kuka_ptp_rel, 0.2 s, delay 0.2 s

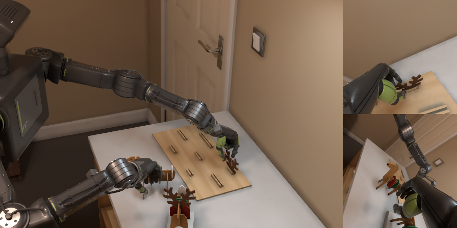R joints 62 47 -58 97 103 -58 -56, 505 -112 937, 24 24 -94, 0 97 25, 22, tips 15 28 124, 21 65 125, 4 65 125, -12 66 122, -28 68 109. L joints 75 13 -73 43 35 -66 79, 733 185 862, 15 -11 -98, -77 -64 -4, 11, tips 15 -28 124, 15 -65 125, 6 -44 74, -10 -40 66, -21 -39 60. Torso joints 383. Base. Camera 793 -1266 1947, -15 83 -53, 98 19 1

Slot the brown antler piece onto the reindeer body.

R: GRIP(21.8)
L: PTP_REL {A1 -0.03, A2 -0.06, A3 0.00, A4 -0.16, A5 -0.01, A6 0.11, A7 -0.04}
L: GRIP(4.1)
L: SET_thumb({thumb_x -0.2, thumb_y -5.1, thumb_z 0.0})
L: SET_index({index_x 0.2, index_y 4.8, index_z 0.0})
